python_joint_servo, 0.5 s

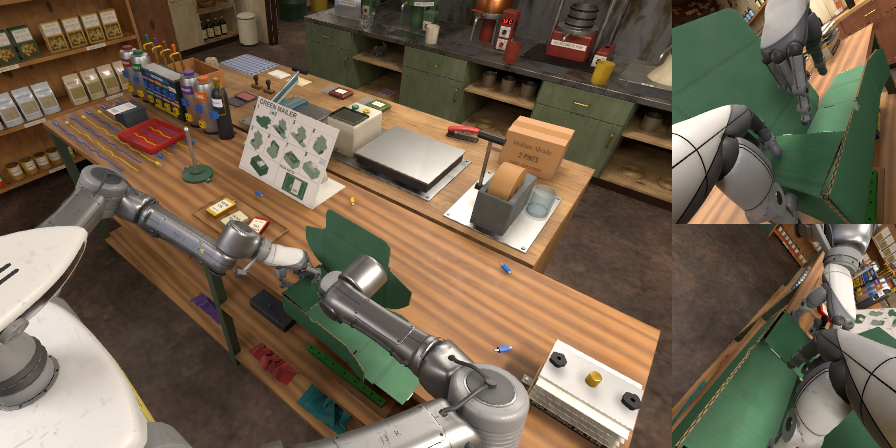R joints 73 47 -82 113 67 -45 -5, 603 -21 97, 23 -9 -97, 4 100 -8, 74, tips 9 -10 133, 17 112 134, 6 47 80, -11 43 72. L joints 61 63 -91 114 12 -20 67, 614 117 72, 18 -21 -96, -63 72 -28, 30, tips 14 -19 122, 16 -83 123, 7 -47 80, -11 -44 72. Torso joints 765. Base. Camera 101 -423 935, 58 48 -65, 64 -77 0
right.servo_j([1.275, 0.818, -1.438, 1.981, 1.178, -0.780, -0.086])
right.gripper.move(0.074)
right.move_thumb(0.009, -0.010, 0.133)
right.move_index(0.017, 0.112, 0.134)
right.move_middle(0.006, 0.047, 0.080)
right.move_ring(-0.011, 0.043, 0.072)
left.servo_j([1.063, 1.095, -1.585, 1.986, 0.209, -0.343, 1.172])
left.gripper.move(0.030)
left.move_thumb(0.014, -0.019, 0.122)
left.move_index(0.016, -0.083, 0.123)
left.move_middle(0.007, -0.047, 0.080)
left.move_ring(-0.011, -0.044, 0.072)
torso.move(0.765)
base.move(0.000, 0.000, 0.000)

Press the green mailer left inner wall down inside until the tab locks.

right.servo_j([1.219, 0.760, -1.457, 1.949, 1.101, -0.720, -0.074])
right.move_index(0.017, 0.113, 0.134)
left.servo_j([1.030, 1.096, -1.551, 1.990, 0.186, -0.354, 1.188])
left.move_index(0.017, -0.083, 0.124)
torso.move(0.764)
